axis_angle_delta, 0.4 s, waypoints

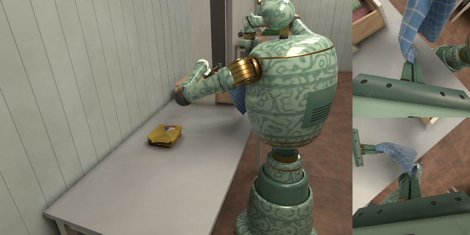R 368 -81 1162, 3 1 -100, 13 -99 -1, 2. L 436 50 991, -15 -58 -80, -96 27 -1, 2. Base. Camera -762 970 1558, 81 -40 -43, -48 -87 -9

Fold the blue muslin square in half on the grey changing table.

right position: -0.1 -0.1 0.0; rotation: -0.09 -0.28 0.96 1.5; gripper: 0.5
left position: -0.1 0.1 0.2; rotation: 0.75 -0.66 0.00 0.5; gripper: 0.5
base: 0.0 0.0 0.0
